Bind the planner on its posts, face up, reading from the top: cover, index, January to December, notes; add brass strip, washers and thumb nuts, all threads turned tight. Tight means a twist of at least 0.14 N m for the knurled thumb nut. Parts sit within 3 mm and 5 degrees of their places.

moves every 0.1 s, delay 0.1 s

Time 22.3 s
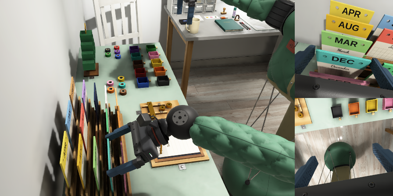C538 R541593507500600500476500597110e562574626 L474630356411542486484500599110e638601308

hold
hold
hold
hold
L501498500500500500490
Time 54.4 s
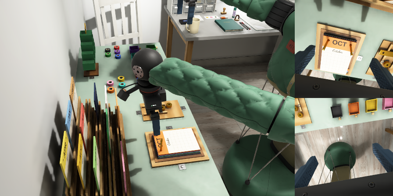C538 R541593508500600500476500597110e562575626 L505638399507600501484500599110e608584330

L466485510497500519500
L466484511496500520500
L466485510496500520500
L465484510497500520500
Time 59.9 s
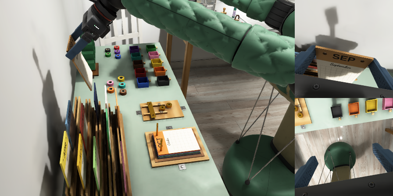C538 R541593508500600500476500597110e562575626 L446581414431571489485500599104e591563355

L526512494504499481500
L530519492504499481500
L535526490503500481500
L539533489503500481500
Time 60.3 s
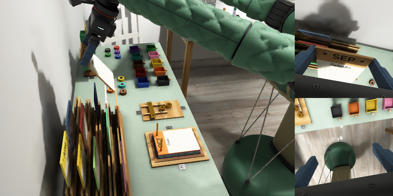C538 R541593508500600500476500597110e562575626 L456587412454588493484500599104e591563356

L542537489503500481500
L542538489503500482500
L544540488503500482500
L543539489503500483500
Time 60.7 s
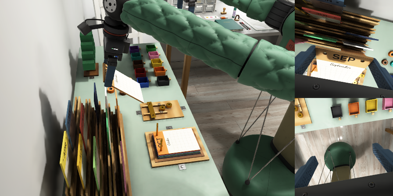C538 R541593508500600500476500597110e562575626 L473602407479598497484500599104e594570348

L544540489503500482500
L543538489503499482500e504521489
L543538489503499483500e504522489
L544538488503500482500e505524489
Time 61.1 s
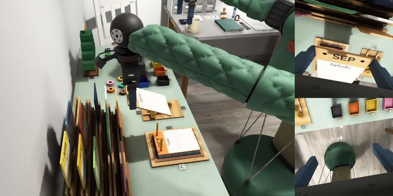C538 R541593508500600500476500597110e562575626 L491619403505600501484500599104e599578341

L543539488503500482500e505526490
L538537490503500484500e502524493
L531538492503500485500e499514498
L520531495502500488500e495505504
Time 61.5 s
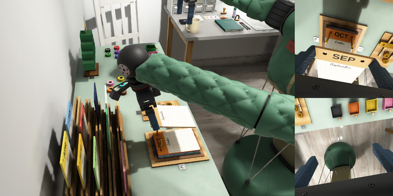C538 R541593508500600500476500597110e562574626 L508636398529595505484500599104e603586334

L509521498501500492500e491506508
L503513500
L501505500500500499500
hold
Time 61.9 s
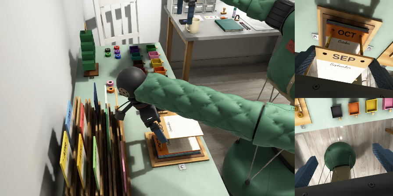C538 R541593508500600500476500597110e562574626 L513646397541591506485500599104e603588334

hold
L501499500
L501501500500499500500
L501503500
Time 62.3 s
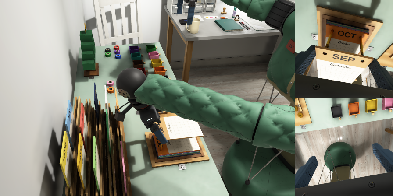C538 R541593508500600500476500597110e562574626 L513647397541591506484500599104e603588334

L502504499
L502504499
L501504500
L501502500
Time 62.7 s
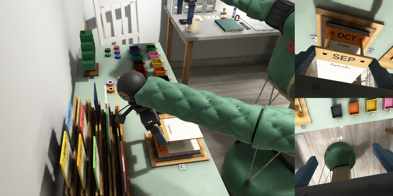C538 R541593508500600500476500597110e562574626 L513649396541591507484500599104e603589334

L501500500
hold
hold
L501501500
L501505500
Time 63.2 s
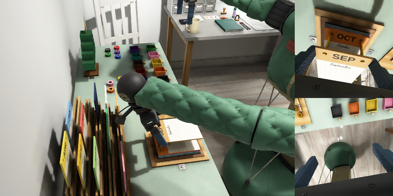C538 R541593508500600500476500597110e562574626 L513650397541591507484500599104e603590334

L501512499
L501517499
L501519500
L502518500
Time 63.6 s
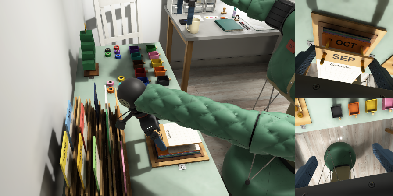C538 R541593508500600500476500597110e562574626 L513656396541591507484500599104e603592334

L502513500
L501507500
L501503500
hold
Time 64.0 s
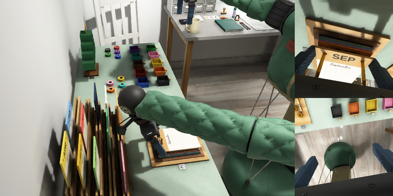C538 R541593508500600500476500597110e562574626 L513662397541591507484500599104e602595334

hold
L501499500500500499510
hold
hold
hold
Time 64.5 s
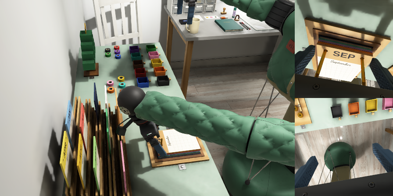C538 R541593508500600500476500597110e562574626 L513662397542590507484500599110e602596334

L501497500
L501492500500500501500e495497505
L501484499500500502500
L501471499499500507500
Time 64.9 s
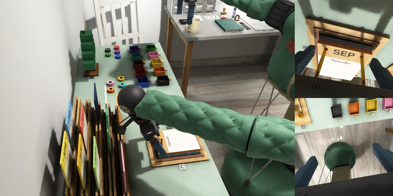C538 R541593508500600500476500597110e562574626 L513659397541591507484500599110e603593334

L501460499498500513500
L497458496497500516500
L492461492497500518500
L486471488497500519500e511486493
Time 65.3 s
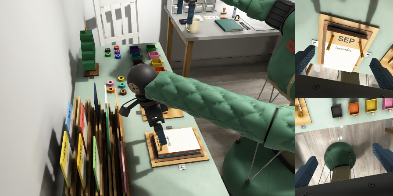C538 R541593508500600500476500597110e562574626 L512645395524597504484500599110e608587330

L481478483497500519500
L478485480497500519500
L476487479497500519500
L476487478497500519500
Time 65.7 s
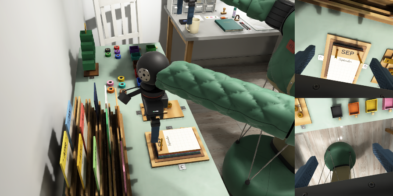C538 R541593508500600500476500597110e562575626 L503636388495600500484500599110e615582325

L477487479497500519500
L476487478496500519500
L476487479496500519500
L476486479497500519500
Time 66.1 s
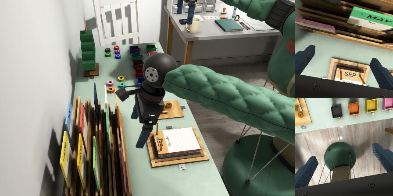C538 R541593508500600500476500597110e562575626 L492631379468595495484500599110e620582321

L476486479497500519500e507503495
L477486479496500519500e505505496
L476485479496500520500e504509496
L476485479497500520500
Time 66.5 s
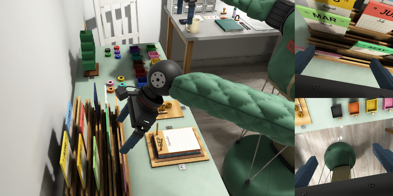C538 R541593508500600500476500597110e562574626 L481626370443582491484500599110e625583317

L477484479497500519500
L477484478496500519500
L477484479496500520500
L479485481497500519500
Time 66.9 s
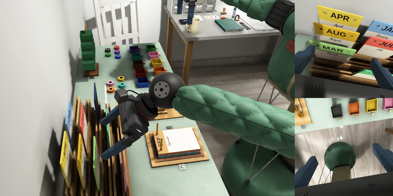C538 R541593507500600500476500597110e562575626 L470620361423562488484500599110e628587315

L482487483497500516500
L487489488498500512500
L493493492499500508500
L498495497
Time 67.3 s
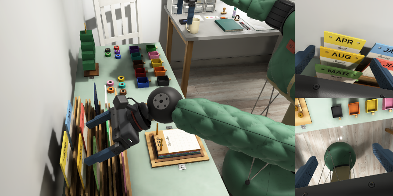C538 R541593507500600500476500597110e562575626 L463616354412544486484500599110e629592314

L500497500
hold
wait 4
L501498502
hold
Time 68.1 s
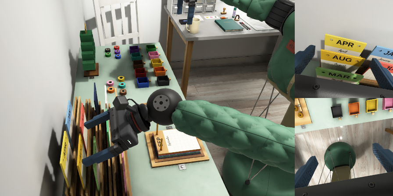C538 R541593507500600500476500597110e562575626 L462615354411543486484500599110e629593313

hold
hold
L499500500
L496503500
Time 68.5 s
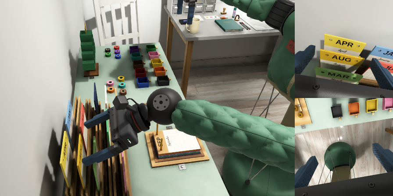C538 R541593507500600500476500597110e562575626 L462615354411543486484500599110e629593313

L492507500
L489511499499500501500
L491513499
L494513500
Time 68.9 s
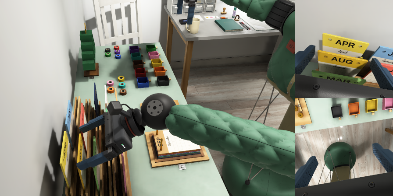C538 R541593507500600500476500597110e562575626 L458619353411542486484500599110e626595315

L497510500
L499507500
L501502500
hold
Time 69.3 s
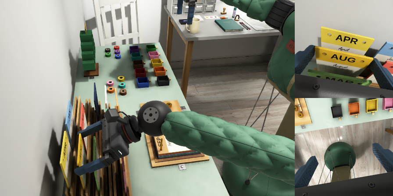C538 R541593507500600500476500597110e562574626 L457624353410542486484500599110e625597316

L501498500
hold
L501499501500500500490
hold
L501498501
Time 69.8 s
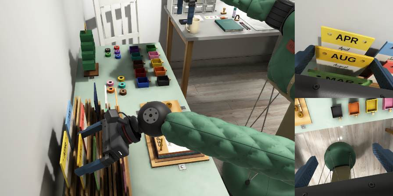C538 R541593507500600500476500597110e562574626 L457624353410542486484500599104e625598316

hold
L501497500
L501492500e494496504
L501485500
L501478501
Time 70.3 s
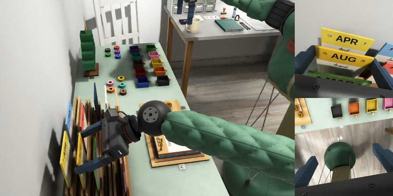C538 R541593507500600500476500597110e562574626 L456622353410542486484500599104e625597316

L501475501
L501467501
L501460501
L501452501
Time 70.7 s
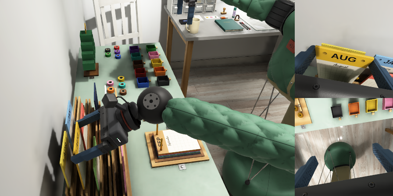C538 R541593507500600500476500597110e562574626 L456611353410542486484500599104e625592316

L501446501
L502444501e492475509
L502446501500500498500
L505453504501500493500
